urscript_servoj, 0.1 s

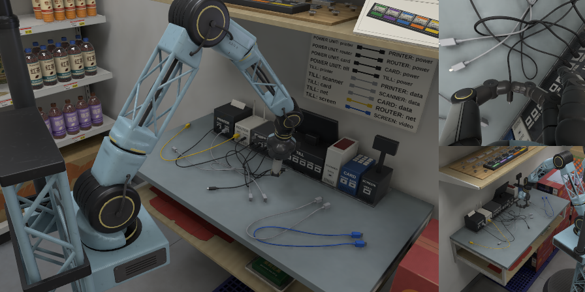R joints -4 29 -2 110 28 34 -66, 712 97 74, 14 25 -96, 67 68 28, 0, tips 0 -14 158, 30 99 174, 0 7 160, -30 99 174. Torso joints 456. Base. Camera -126 -818 851, 47 73 -49, 85 -53 2
servoj([-0.0705, 0.5079, -0.0325, 1.9272, 0.4835, 0.6013, -1.1454])
rq_move(255)
set_thumb([0.000, -0.014, 0.158])
set_index([0.030, 0.099, 0.174])
set_middle([0.000, 0.007, 0.160])
set_ring([-0.030, 0.099, 0.174])
set_torso([0.456])
set_base([0.000, 0.000, 0.0000])

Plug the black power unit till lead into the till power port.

servoj([0.0001, 0.5524, 0.0562, 1.8482, 0.5000, 0.7167, -1.3808])
set_thumb([0.000, -0.002, 0.151])
set_index([0.030, 0.102, 0.173])
set_middle([0.000, -0.013, 0.147])
set_ring([-0.030, 0.102, 0.173])
